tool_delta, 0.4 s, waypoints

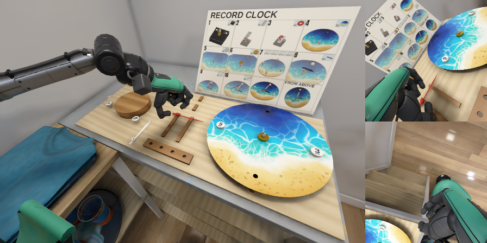R 409 253 -7, -61 40 68, 28 92 -29, 14, tips 15 32 125, 21 62 126, 4 62 126, -12 61 122, -28 64 109. L -48 287 324, 1 100 0, -85 1 -53, 18, tips 17 -23 106, 17 -70 108, 7 -43 74, -10 -40 66, -22 -39 60. Base. Head 23 32. Camera 370, -7 71 70, 100 10 0

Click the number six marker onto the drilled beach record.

R501501500500500500501t500500500i500501500m500500500r500500500l500500500 L403573504499499555501t500501501i500500500m500500500r500500500l500500500 B500500500
